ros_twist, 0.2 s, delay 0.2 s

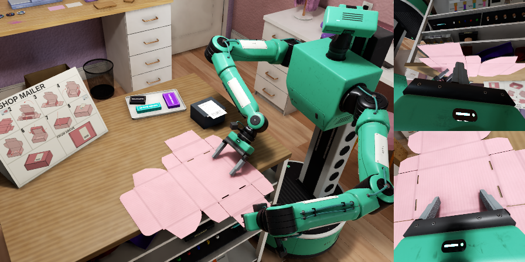R 617 110 878, 72 11 -68, 16 -99 0, 100. L 695 407 941, -6 -63 -77, 98 -16 6, 0. Base. Camera 1169 932 1864, -35 -68 -64, -90 44 3

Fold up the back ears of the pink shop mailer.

right_twist: {linear: {x: 0.000, y: 0.000, z: 0.000}, angular: {x: 0.00, y: 0.00, z: 0.00}}
right_gripper: {position: 0.100}
left_twist: {linear: {x: 0.092, y: -0.080, z: -0.168}, angular: {x: -0.22, y: 0.14, z: 0.38}}
left_gripper: {position: 0.000}
cmd_vel: {linear: {x: 0.000, y: 0.000}, angular: {z: 0.00}}
